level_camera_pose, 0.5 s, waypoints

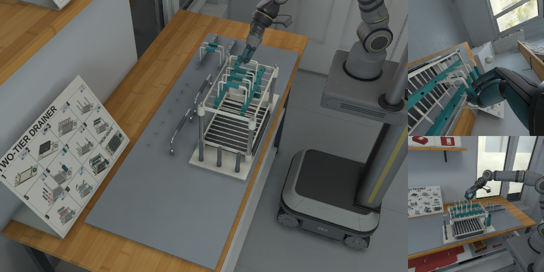R 128 823 1082, -34 94 10, -35 -3 -93, 8, tips 13 29 104, 20 49 105, 6 49 105. Base. Camera 1141, 0 74 67, 100 0 0
R532706520466594510465497407008t500500500i500500500m500500500 B500500500

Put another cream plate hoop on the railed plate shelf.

R532708521466594510464497407000t501510497i499494498m499494497
